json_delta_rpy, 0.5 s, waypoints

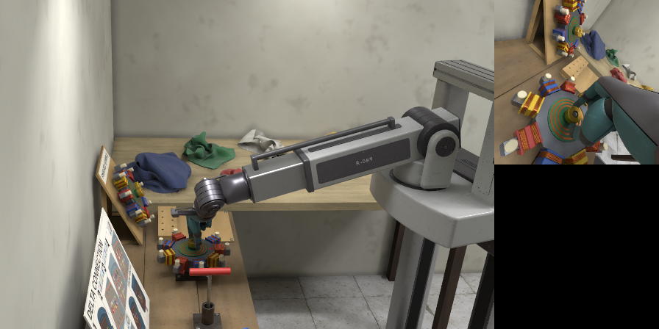R 622 -215 95, 0 0 -100, -15 -99 0, 10, tips 8 27 121, 17 70 123, 7 33 70, -8 28 65, -17 31 57. Base. Camera 1131 1182 986, -39 -83 -40, -91 40 7

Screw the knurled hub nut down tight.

{"arm": {"position": {"x": -0.3, "y": -0.2, "z": 0.5}, "grip": 0.23, "thumb": {"thumb_x": 6.3, "thumb_y": -6.9, "thumb_z": 0.6}, "index": {"index_x": -1.6, "index_y": 7.0, "index_z": 0.1}, "middle": {"middle_x": 0.0, "middle_y": 3.3, "middle_z": 13.6}, "ring": {"ring_x": -1.0, "ring_y": 2.6, "ring_z": 12.4}, "little": {"little_x": 0.0, "little_y": 0.8, "little_z": 11.6}}, "base": {"forward": 0.5, "left": -0.3, "turn_left": 0.0}}
